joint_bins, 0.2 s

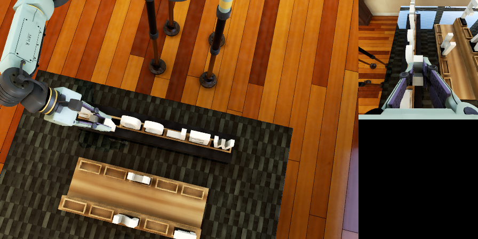R joints 80 79 -72 103 -56 93 -64, 643 -94 877, -3 68 -73, 100 5 0, 17. Torso joints 580. Base. Camera 784 156 1745, -23 -6 -97, -27 96 1

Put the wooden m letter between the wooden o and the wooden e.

135 125 126 136 127 128 128 1 128 128 128 128
